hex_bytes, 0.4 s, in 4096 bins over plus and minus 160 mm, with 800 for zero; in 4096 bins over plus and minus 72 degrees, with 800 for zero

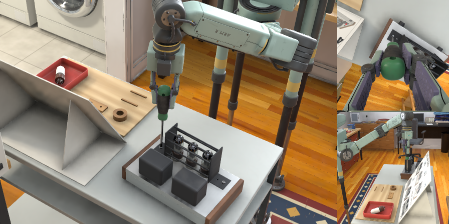R 25 812 1004, 0 100 -1, 99 0 -11, 31. Base. Camera 1037, 3 65 76, 100 -4 0

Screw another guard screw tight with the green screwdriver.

8088087FA8037FA959D69800800800
